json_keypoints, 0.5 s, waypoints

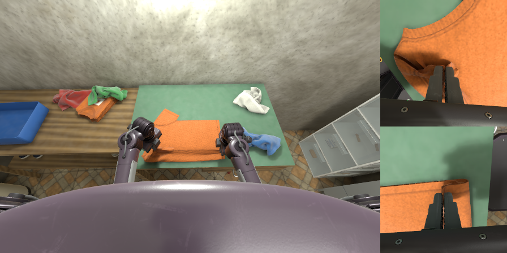R 380 -164 41, 0 0 -100, -100 -2 0, 2. L 392 183 52, 0 1 -100, 87 -49 -1, 4. Base. Head 0 60. Camera 120 0 741, 50 0 -87, 0 -100 0
{"right": {"points": [380.0, -164.1, 161.2, 391.5, -163.7, 41.3, 369.2, -164.1, 41.2]}, "left": {"points": [392.1, 182.7, 171.6, 401.8, 177.6, 51.5, 381.4, 189.2, 51.7]}, "base": [0.0, 0.0, 0.000], "head": [0.001, 1.048]}

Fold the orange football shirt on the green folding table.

{"right": {"points": [385.6, -164.7, 145.7, 395.9, -164.3, 25.7, 375.7, -164.8, 25.6]}, "left": {"points": [401.4, 182.6, 147.1, 409.8, 178.3, 27.0, 391.7, 188.3, 27.2]}}
